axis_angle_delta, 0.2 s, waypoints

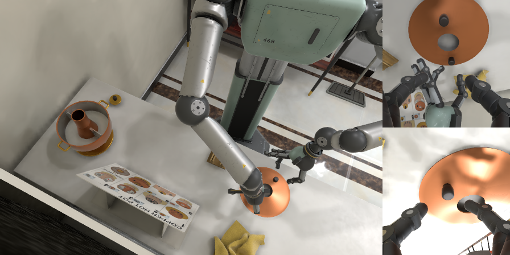R 491 71 72, -7 30 -95, -98 -20 1, 50, tips 0 -35 145, 23 102 130, 0 33 147, -23 101 130. L 394 145 171, 29 -28 -92, 74 68 2, 50, tips 0 35 145, 23 -98 133, 0 -32 147, -23 -99 132. Base. Camera 805 -170 1210, -45 -7 -89, -22 98 3

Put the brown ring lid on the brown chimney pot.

right position: 0.1 0.0 0.0; rotation: 0.69 -0.65 0.31 0.5; gripper: 5.0; thumb: 0.0 0.0 0.0; index: 0.0 0.2 -0.1; middle: 0.0 0.0 0.0; ring: 0.0 0.2 -0.2
left position: -1.6 1.3 -4.8; rotation: 0.17 0.37 0.91 7.5; gripper: 5.0; thumb: 0.0 -0.1 0.0; index: 0.0 -0.5 -0.5; middle: 0.0 0.0 0.0; ring: 0.0 -0.3 -0.3
base: 0.0 0.0 0.0
